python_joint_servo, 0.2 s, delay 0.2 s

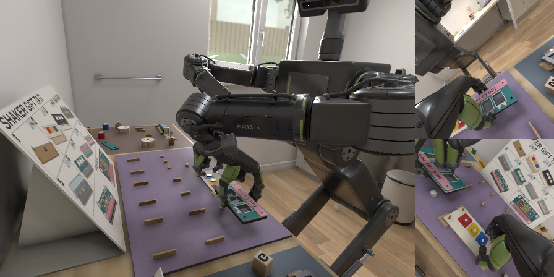R joints 98 27 -115 128 -136 71 -81, 397 -35 14, -1 -1 -100, 97 26 -1, 16, tips 18 25 106, 17 69 108, 6 44 74, -10 40 66, -22 39 59. L joints 89 32 -95 84 119 -106 -126, 413 167 53, 1 -1 -100, 100 -1 1, 55, tips 15 -11 124, 24 -81 125, 6 -81 125, -10 -43 56, -22 -42 51. Torso joints 329. Base. Camera 683 568 345, -40 -86 -31, -91 40 5
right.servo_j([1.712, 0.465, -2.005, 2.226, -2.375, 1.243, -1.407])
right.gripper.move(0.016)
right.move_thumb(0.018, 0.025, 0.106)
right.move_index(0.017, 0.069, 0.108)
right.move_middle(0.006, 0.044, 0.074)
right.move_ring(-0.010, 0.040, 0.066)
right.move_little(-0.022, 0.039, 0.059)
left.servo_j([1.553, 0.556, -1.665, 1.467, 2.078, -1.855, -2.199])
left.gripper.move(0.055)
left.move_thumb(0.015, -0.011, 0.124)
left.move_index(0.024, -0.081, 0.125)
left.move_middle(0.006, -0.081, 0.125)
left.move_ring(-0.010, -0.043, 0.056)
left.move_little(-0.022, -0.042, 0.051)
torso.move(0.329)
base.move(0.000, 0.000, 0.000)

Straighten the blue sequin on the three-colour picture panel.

right.servo_j([1.696, 0.463, -2.014, 2.220, -2.399, 1.241, -1.400])
right.move_thumb(0.017, 0.025, 0.106)
right.move_index(0.017, 0.069, 0.107)
right.move_middle(0.006, 0.044, 0.073)
right.move_ring(-0.010, 0.041, 0.065)
right.move_little(-0.021, 0.039, 0.059)
left.gripper.move(0.040)
left.move_thumb(0.017, -0.030, 0.122)
left.move_index(0.024, -0.071, 0.124)
left.move_middle(0.006, -0.073, 0.123)
left.move_ring(-0.011, -0.042, 0.056)
left.move_little(-0.021, -0.041, 0.052)
